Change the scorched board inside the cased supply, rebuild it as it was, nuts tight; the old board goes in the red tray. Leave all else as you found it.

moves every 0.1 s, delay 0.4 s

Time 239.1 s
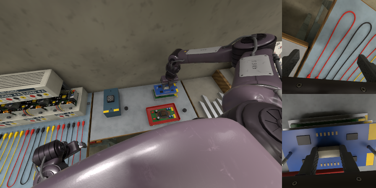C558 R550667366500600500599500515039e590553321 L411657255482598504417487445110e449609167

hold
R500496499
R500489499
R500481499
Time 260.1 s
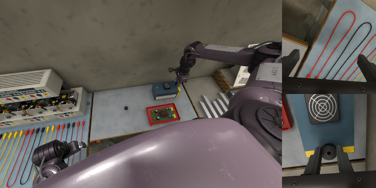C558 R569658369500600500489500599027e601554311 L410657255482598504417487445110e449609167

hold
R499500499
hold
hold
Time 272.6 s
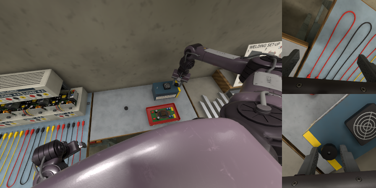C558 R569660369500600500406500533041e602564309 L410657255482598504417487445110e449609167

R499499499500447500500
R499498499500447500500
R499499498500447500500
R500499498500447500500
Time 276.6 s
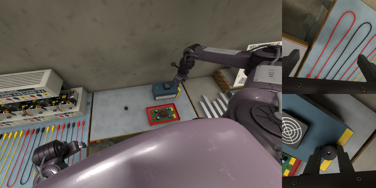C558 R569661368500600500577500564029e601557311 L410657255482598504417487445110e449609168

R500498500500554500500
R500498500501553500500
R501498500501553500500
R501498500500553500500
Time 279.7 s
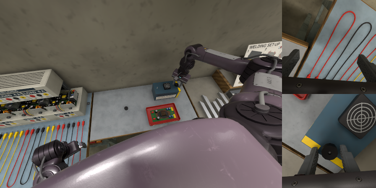C558 R569661368500600500421500562041e602565308 L411657255482598504417487445110e449609167

R499498499500448500500
R499498499500447500500
R500499498500447500500e498494504
R500499499500447500500
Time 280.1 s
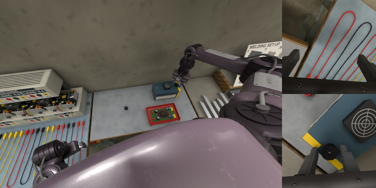C558 R569661368500600500409500542041e602565308 L410657255482598504417487445110e449609167

R500499499500447500500
R499499498500447500500
R499499498501447500500
R499499499501447500500
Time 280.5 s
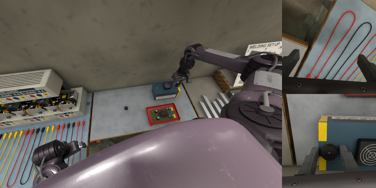C558 R569660369500600500407500464041e602563309 L410657255482598504417487445110e449609168

R500499499500447499500
R499499498500447499500
R499499498500447500500
R500498499500447500500e499493502
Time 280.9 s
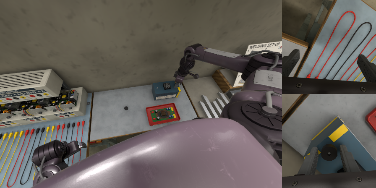C558 R569661368500600500461500408041e602562309 L410657255482598504417487445110e449609167

R500498499500447500500
R499498499500447500500
R499499498500446500500
R500499499500446500500
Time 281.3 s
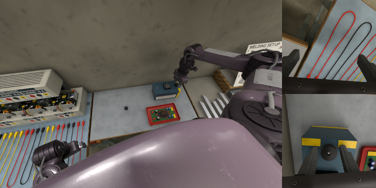C558 R569661368500600500540500408041e602561310 L411657255482598504417487445110e449609167

R500499499500447500500
R500499499500447500500
R499499499501447500500
R499499498501447500500
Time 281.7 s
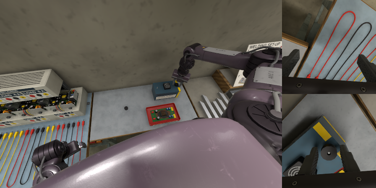C558 R569660368500600500594500466041e602559311 L411657255482598504417487445110e449609167

R500499498500447500500e497494504
R500499499500447500500
R499499499500447500500
R500499499500451500500
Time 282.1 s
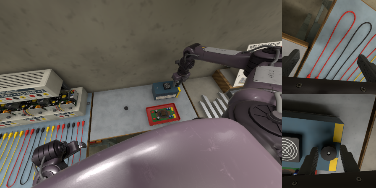C558 R569660368500600500590500544041e601558311 L410657255482598504417487445110e449609167

R500498499500469500500
hold
hold
R499499499500500500500
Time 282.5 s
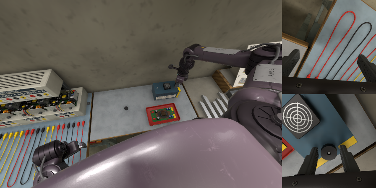C558 R569661368500600500532500595041e601556312 L410657255482598504417487445110e449609167

hold
R500499498500500500478
R500499498
hold
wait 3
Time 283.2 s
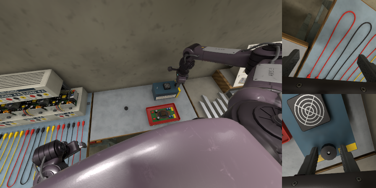C558 R569661368500600500514500599041e601556312 L411657255482598504417487445110e449609167

R499499499500504500500
R499499499500522500500
R499499499500542500500
R499499499500552500500
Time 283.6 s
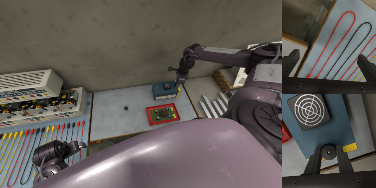C558 R569661368500600500514500599027e601556312 L410657255482598504417487445110e449609167

R500499499500553500500
R500499499500553500500
R500499500500554500500
R500499500500554500500e499502501
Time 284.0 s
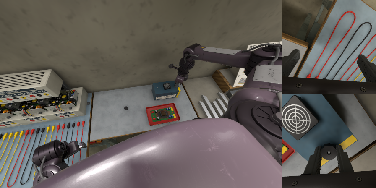C558 R569661368500600500554500584027e601556312 L410657255482598504417487445110e449609168

R500499500500553500500
R500499500500553500500
R500499500500554500500
R500499500500554500500
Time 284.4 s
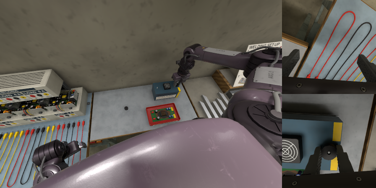C558 R569661368500600500598500519027e602558311 L411657255482598504417487445110e449609168

R501499500500553500500
R501499500500553500500e498501502
R501499499500554500500
R501499499500554500500
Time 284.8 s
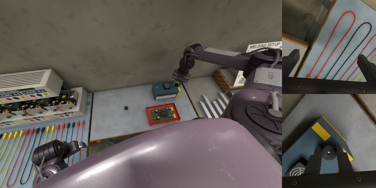C558 R569660368500600500582500442027e602559311 L411657255482598504417487445110e449609168

R501499499500553500500
R501499499500553500500
R501499499500553500500
R501499499500553500500
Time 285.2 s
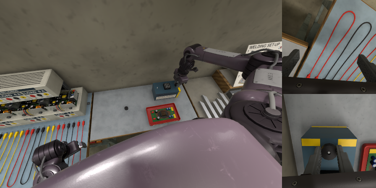C558 R569661368500600500515500401027e602560310 L411657255482598504417487445110e449609168

R501499498500554500500e499501501
R501499498500554500500
R501499498500553500500
R501499498500553500500
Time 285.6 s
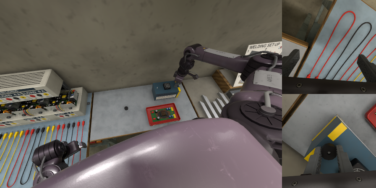C558 R569661369500600500439500421027e602562309 L411657255482598504417487445110e449609167

R500499498500553500500
R500499498500553500500
R500499498500550500500
R500499498500531500500
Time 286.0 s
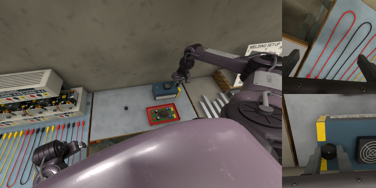C558 R569661369500600500401500489027e602563309 L411657255482598503417487445110e449609167

R500499498500511500500
hold
hold
R500499498500500500513
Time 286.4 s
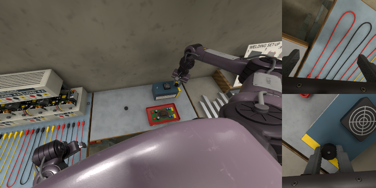C558 R569661369500600500420500559027e602565309 L411657255482598504417487445110e449609167

hold
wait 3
R499499499
R499499499501496500500
R499499499501478500500e499495503
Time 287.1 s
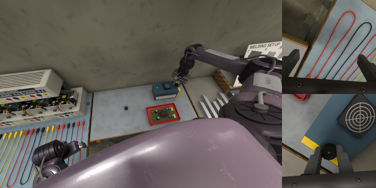C558 R569661369500600500422500563027e602565308 L411657255482598504417487445110e449609167

R499499499500458500500
R499498500500450500500
R500499499500449500500
R500499498500448500500
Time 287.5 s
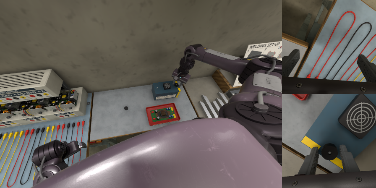C558 R569661368500600500421500561040e602565308 L410657255482598504417487445110e449609167

R499499498500448500500
R499499499500448500500
R499499499500448500500
R499499499500449500500
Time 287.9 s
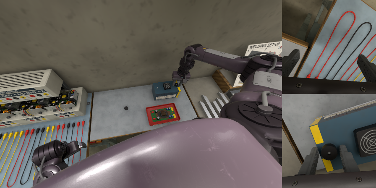C558 R569661369500600500400500496040e602563309 L411657255482598504417487445110e449609167

R500499499501449500500
R500498499501448500500e499493503
R500498498500448500500
R499498499500448500500
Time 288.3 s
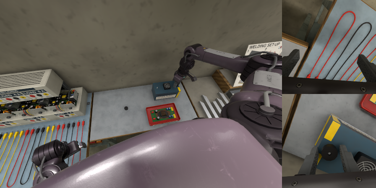C558 R569661368500600500432500426040e602563309 L410657255482598504417487445110e449609167

R499500499500448500500
R499499499501448500500
R500499498501449500500
R500499498500449499500
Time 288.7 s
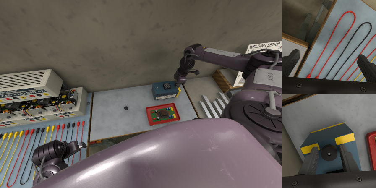C558 R569661369500600500504500400040e602560310 L410657255482598504417487445110e449609168

R499499498500448499500
R499499499500448500500
R500499499500449500500e498494503
R500498499500448500500
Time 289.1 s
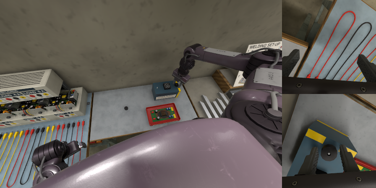C558 R569661368500600500574500432040e602559310 L411657255482598504417487445110e449609167

R499498499500448500500
R499499498500448500500
R500499499500452500500
R500499499500470500500
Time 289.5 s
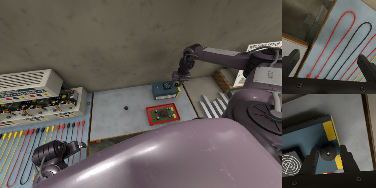C558 R569661368500600500600500504040e601558311 L410657255482598504417487445110e449609167

hold
hold
R500499499500500500500
hold
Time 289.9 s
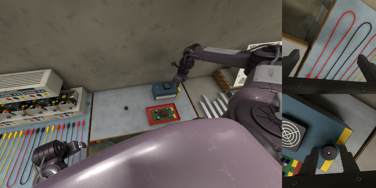C558 R569661368500600500569500572040e601557312 L411657255482598504417487445110e449609167

hold
R499499498500500500478
hold
hold
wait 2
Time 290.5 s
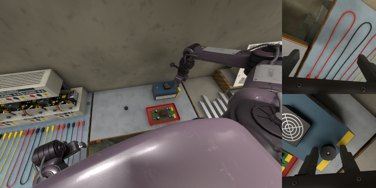C558 R569661369500600500562500578040e601557312 L410657255482598504417487445110e449609167

hold
R500499499501502500500
R500499499501508500500
R500499499501514500500
R500499499501517500500
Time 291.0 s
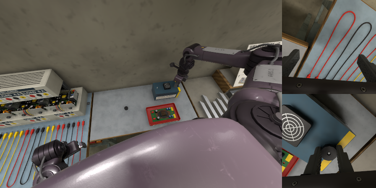C558 R569661368500600500562500578027e601557312 L411657255482598504417487445110e449609167

R500499499501518500500
R500499499501518500500
R500499499501520500500
R500499499501533499500
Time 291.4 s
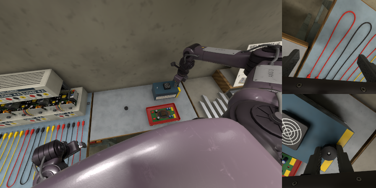C558 R569661368500600500573500568027e601557311 L411657255482598504417487445110e449609167

R500499499500547499500
R500499499500553499500e499501500
R500499499500551499500
R500499499500538499500
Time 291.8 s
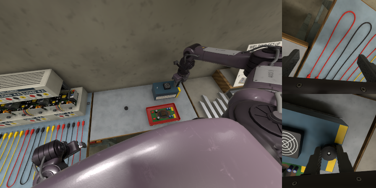C558 R569661368500600500591500542027e601558311 L411657255482598504417487445110e449609167

R500499499500525499500
R500498499500519499500
R500498499500518499500
R500498499500518499500
